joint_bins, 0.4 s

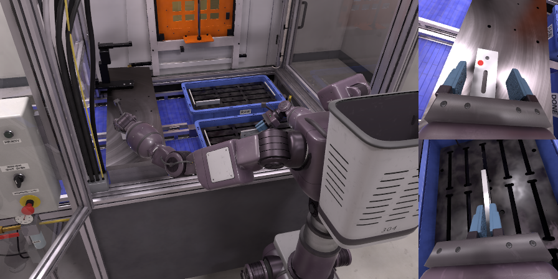R joints 51 0 -1 45 58 -78 98, 702 24 880, 0 80 -61, 100 0 0, 9. L joints 35 49 17 48 58 -48 147, 709 710 1004, 82 8 -56, 11 -99 2, 76. Torso joints 275. Camera -674 629 1922, 77 -19 -60, -22 -97 1

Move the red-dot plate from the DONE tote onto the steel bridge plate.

128 128 128 128 128 128 128 0 125 132 127 155 116 113 155 206 128
